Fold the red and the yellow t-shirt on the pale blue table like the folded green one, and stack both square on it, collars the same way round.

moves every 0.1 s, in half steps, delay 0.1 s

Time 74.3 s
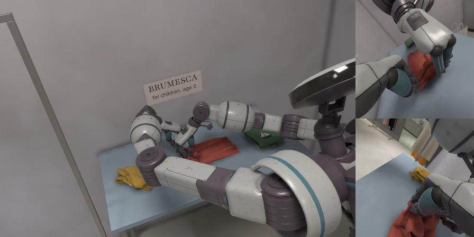C532 R479735536500600500406500466000t521545654i531562655m503560655e611703528 L466734564503600501406503465000t519451653i530442653m505437654e455673450

R528474510 L531470511499500503500
R531474511 L532472513
R531476511 L533474514499500503500
R532480513 L535478513
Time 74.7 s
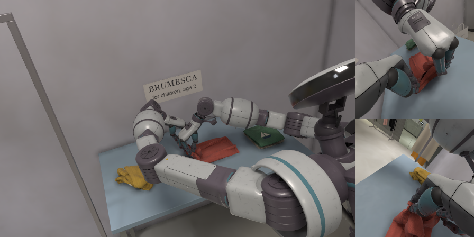C532 R485730539500600501406500466000t521545654i531562655m503560655e616701531 L472728567501600500406501465000t519451653i530442653m505437654e456671451

R533484510 L538480514
R535486513 L538482514498502501500
R535488513 L540484514
R538488514 L541486516500500500500e509488513
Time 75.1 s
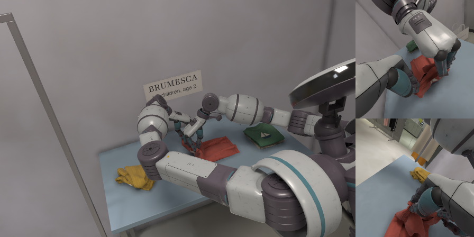C532 R491726541500600501406500466000t521545654i531562655m503560655e622701532 L480724569500600500406500466000t519451653i530442653m505437654e458669454

R540490514 L541490516
R539490513 L541488516
R540492514e535492510 L543490515
R539494513 L541492516
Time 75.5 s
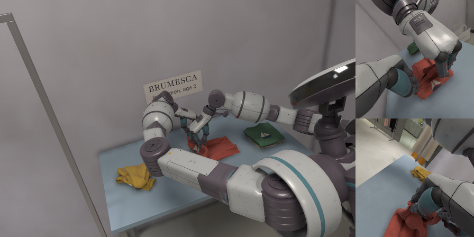C532 R499725544500600500406500465000t521545654i531562655m503560655e629701534 L489722573500600500406500465000t519451653i530442653m505437654e460668457

R539494516 L541496516
R538500514 L541498516
R539502516 L541504516e514498515
R539506513 L540508514
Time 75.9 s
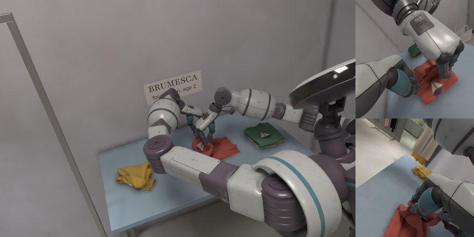C532 R507724547500600500406500465000t521545654i531562655m503560655e636701535 L497722576500600500406500465000t519451653i530442653m505437654e463668460

R539508513 L540512514
R538514511 L541516516
R538518514 L541518516
R538518514 L540518514
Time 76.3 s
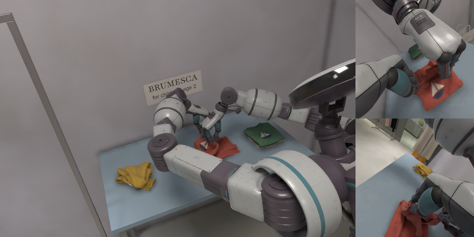C532 R515727550500600500406500466000t521545654i531562655m503560655e643702534 L506725579500600500406500465000t519451653i530442653m505437654e466669464

R535518513 L538520514e517504515
R535518513 L535522513
R531520511 L535522513
R531522511 L534524512
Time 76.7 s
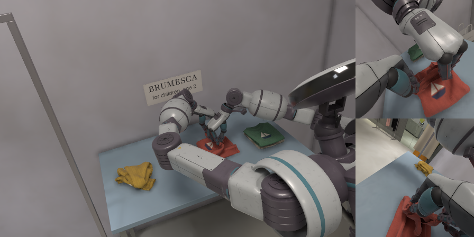C532 R522731552500600500406500466000t521545654i531562655m503560655e650704533 L513729582500600500406500465000t519451653i530442653m505437654e470671467

R531524511 L531526511
R531528511 L531532511
R528530510 L531534511
R524530508 L528532510
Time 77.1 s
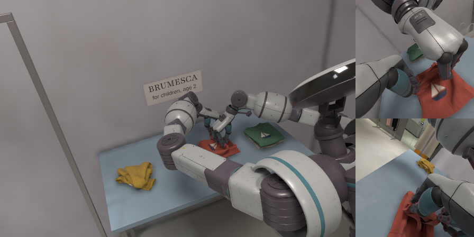C532 R528736555500600500406500466000t521545654i531562655m503560655e655707532 L520735584500600499406500465000t519451653i530442653m505437654e474675470

R522528508 L523530509
R520526506 L519526507
R515520505 L512520504e508502505
R507510503 L507512503
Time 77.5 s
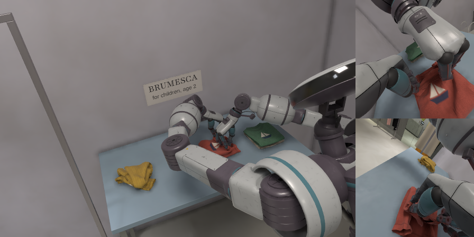C532 R532741556500600500406500466000t521545654i531562655m503560655e659708530 L524740585500600499406500465000t519451653i530442653m505437654e477677471

L503504501
hold
hold
hold
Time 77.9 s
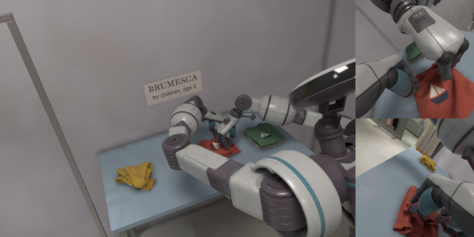C532 R532742556500600500406500466000t521545654i531562655m503560655e659709530 L524741586500600500406500465000t519451653i530442653m505437654e477677472

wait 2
R500506500 L500506500
R500510500 L501512502
R502514499 L503516501
R500512500 L503514501
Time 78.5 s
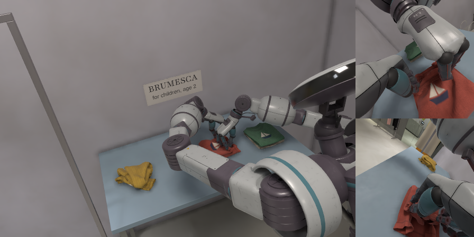C532 R532743556500600500406500466000t521545654i531562655m503560655e659709530 L524743586500600500406500465000t519451653i530442653m505437654e478678472

hold
R500502500 L500504500
hold
hold
Rt504536485i497478489m503491494 L501500502t506467485i499518491
